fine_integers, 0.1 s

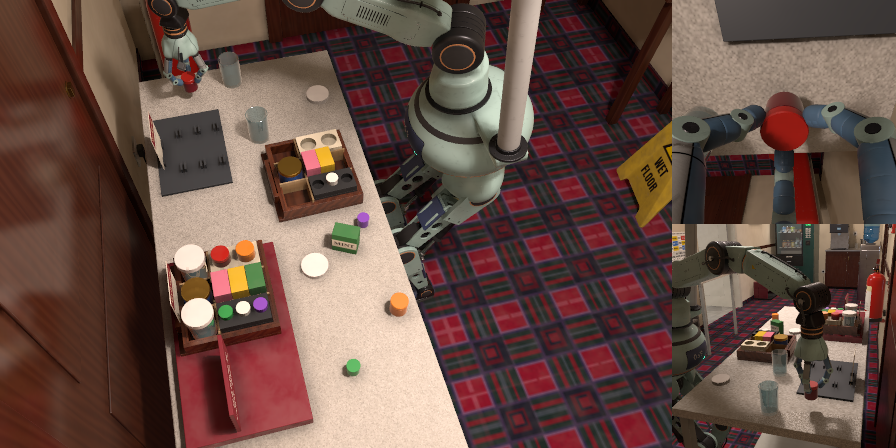R 612 -262 83, 0 0 -100, 85 -52 0, 35, tips 0 -26 146, 22 13 146, -21 12 146. Base. Camera 502 1058 1260, -12 -54 -83, -97 23 0
61212,-26238,8324,27404,15324,-20,3470,0,-2559,14597,2235,1321,14608,-2115,1234,14598,0,0,0

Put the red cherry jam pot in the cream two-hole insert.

61220,-26237,8322,27410,15326,-27,1970,0,-1568,14196,936,523,14009,-823,539,14006,13,0,0
